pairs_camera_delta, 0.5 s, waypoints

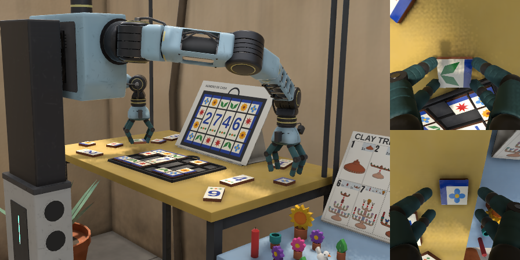R 278 119 1507, 0 98 18, 71 13 -69, 62, tips 19 -39 131, 19 39 131, -19 39 131, -19 -38 131. L -221 36 1931, 0 98 19, 96 -5 26, 45, tips 19 30 130, 19 -31 131, -19 -31 131, -19 31 131. Base. Camera 442, 1 -98 -19

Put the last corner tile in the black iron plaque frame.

R: position x=+1 y=+0 z=+0 grip=+1 thumb thumb_x=+0 thumb_y=+0 thumb_z=+0 index index_x=+0 index_y=+0 index_z=+0 middle middle_x=+0 middle_y=+0 middle_z=+0 | L: position x=+150 y=+18 z=-137 rotation rx=+0.1 ry=-20.1 rz=-3.7 grip=-15 thumb thumb_x=+0 thumb_y=-10 thumb_z=-2 index index_x=+0 index_y=+15 index_z=-4 middle middle_x=+0 middle_y=+15 middle_z=-4 ring ring_x=+0 ring_y=-16 ring_z=-3 | base forward=+0 left=+0 turn_left=+0.0
